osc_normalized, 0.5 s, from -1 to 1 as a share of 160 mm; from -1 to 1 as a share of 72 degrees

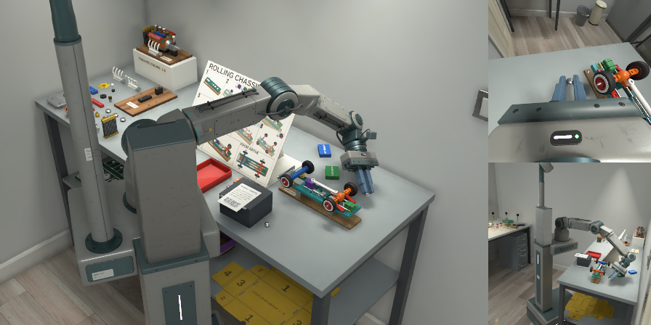R 36 -644 55, -83 8 -56, -12 94 31, 14. Base. Camera -1190 162 1134, 78 -26 -57, -32 -95 0

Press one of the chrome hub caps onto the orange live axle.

[0.062, 0.031, 0.096, 0.455, -0.093, 0.267, 0.98, 0.000, 0.000, 0.000]
